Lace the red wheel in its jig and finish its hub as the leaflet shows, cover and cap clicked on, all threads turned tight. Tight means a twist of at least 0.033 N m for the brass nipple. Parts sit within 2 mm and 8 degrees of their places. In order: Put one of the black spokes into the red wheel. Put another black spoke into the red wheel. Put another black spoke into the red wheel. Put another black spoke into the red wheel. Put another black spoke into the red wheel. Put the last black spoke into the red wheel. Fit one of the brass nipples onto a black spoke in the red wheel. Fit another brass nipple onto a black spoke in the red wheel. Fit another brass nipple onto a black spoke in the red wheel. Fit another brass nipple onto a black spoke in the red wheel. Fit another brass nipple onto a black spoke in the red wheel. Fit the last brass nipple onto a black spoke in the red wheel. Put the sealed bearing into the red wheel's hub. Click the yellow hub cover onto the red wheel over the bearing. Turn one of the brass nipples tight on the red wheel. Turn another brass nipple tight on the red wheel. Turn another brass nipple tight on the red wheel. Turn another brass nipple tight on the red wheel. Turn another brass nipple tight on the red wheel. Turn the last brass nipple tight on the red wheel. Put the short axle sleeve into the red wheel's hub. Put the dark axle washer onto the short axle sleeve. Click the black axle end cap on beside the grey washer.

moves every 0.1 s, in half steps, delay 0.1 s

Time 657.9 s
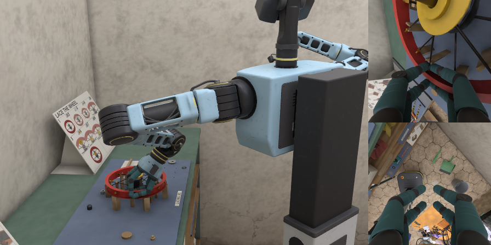C517 R600586640500600500580500561013t519486631i519515631m481515631r481486631e667560619 L455648537439576476575565516000t518507629i519491631m481495630r481506630e457575487

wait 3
Li500502499
hold
hold
Li500503499
hold
Lt500501500i500501499m500499500r500501500
hold
Lt500502499i500500498
hold
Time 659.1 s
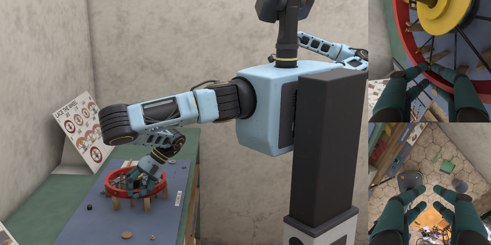C517 R599586640500600500580500561013t519486631i519515631m481515631r481486631e667560619 L455648537439576476574565516004t518510629i519490631m481492630r481508630e457575487

Li500500499
hold
Lt500498500
Lt500498501
Li500500501
hold
Li500499501
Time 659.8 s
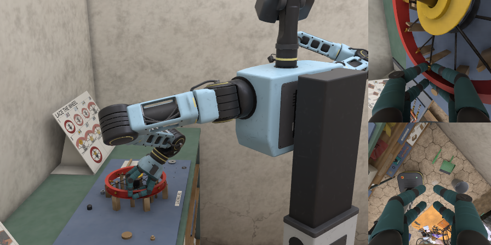C517 R599586640500600500580500561013t519486631i519515631m481515631r481486631e667560619 L455648537439576476574565516004t518509630i519489630m481492630r481508630e457575487

L504490500t500501500i500498501m500498500r500502500
L512474503
L514442504i500498500
L512408503t500502500i500498500m500496500r500504500
